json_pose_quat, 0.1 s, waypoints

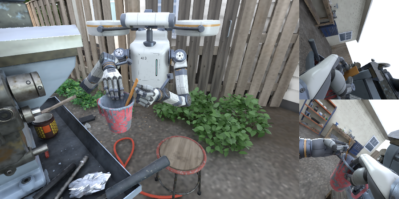R 490 -89 764, 45 21 -87, 79 35 50, 0, tips 17 40 124, 22 57 125, 3 52 124, -12 52 122, -27 64 109. L 530 -21 833, 31 -81 50, -93 -36 0, 12, tips 17 -28 107, 17 -65 108, 6 -45 63, -10 -42 56, -22 -42 51. Camera 1082 94 1080, -88 -8 -48, -9 100 -1
{"right": {"position": [0.490, -0.089, 0.764], "rotation": [0.137, 0.526, 0.811, 0.218], "gripper": 0.000, "thumb": [0.017, 0.040, 0.124], "index": [0.022, 0.057, 0.125], "middle": [0.003, 0.052, 0.124], "ring": [-0.012, 0.052, 0.122], "little": [-0.027, 0.064, 0.109]}, "left": {"position": [0.530, -0.021, 0.833], "rotation": [0.489, 0.414, -0.282, 0.714], "gripper": 0.012, "thumb": [0.017, -0.028, 0.107], "index": [0.017, -0.065, 0.108], "middle": [0.006, -0.045, 0.063], "ring": [-0.010, -0.042, 0.056], "little": [-0.022, -0.042, 0.051]}}

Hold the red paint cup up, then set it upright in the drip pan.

{"right": {"position": [0.490, -0.090, 0.765], "rotation": [0.139, 0.532, 0.807, 0.217], "thumb": [0.013, 0.069, 0.109], "index": [0.020, 0.041, 0.118], "middle": [0.005, 0.045, 0.121], "ring": [-0.012, 0.047, 0.120], "little": [-0.026, 0.061, 0.108]}, "left": {"position": [0.530, -0.022, 0.834], "gripper": 0.014, "thumb": [0.017, -0.025, 0.107], "index": [0.018, -0.067, 0.108], "little": [-0.021, -0.041, 0.051]}}
